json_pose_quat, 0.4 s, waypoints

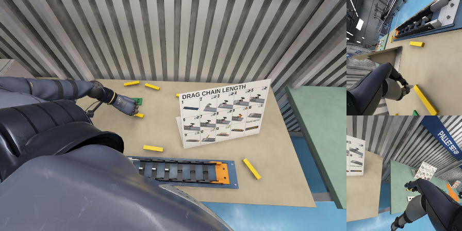R 441 -440 423, 0 0 -100, 100 0 0, 96, tips 15 -12 123, 21 106 124, 4 106 125, -13 107 122, -28 104 102. L 339 432 90, 40 3 -91, -4 100 1, 0, tips 15 -36 125, 17 -51 125, 6 -45 63, -10 -41 57, -21 -40 52. Base. Camera 107 37 751, 43 28 -86, 55 -84 0
{"right": {"position": [0.441, -0.440, 0.423], "rotation": [0.000, 0.707, 0.707, 0.000], "gripper": 0.096, "thumb": [0.015, -0.012, 0.123], "index": [0.021, 0.106, 0.124], "middle": [0.004, 0.106, 0.125], "ring": [-0.013, 0.107, 0.122], "little": [-0.028, 0.104, 0.102]}, "left": {"position": [0.339, 0.432, 0.090], "rotation": [0.207, -0.019, 0.978, 0.009], "gripper": 0.000, "thumb": [0.015, -0.036, 0.125], "index": [0.017, -0.051, 0.125], "middle": [0.006, -0.045, 0.063], "ring": [-0.010, -0.041, 0.057], "little": [-0.021, -0.040, 0.052]}, "base": [0.000, 0.000, 0.000]}

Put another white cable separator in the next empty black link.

{"right": {"position": [0.441, -0.440, 0.422]}, "left": {"position": [0.306, 0.325, 0.091], "rotation": [0.204, 0.143, 0.968, -0.028], "thumb": [0.017, -0.052, 0.119], "index": [0.019, -0.042, 0.121], "ring": [-0.010, -0.042, 0.056], "little": [-0.021, -0.041, 0.051]}}
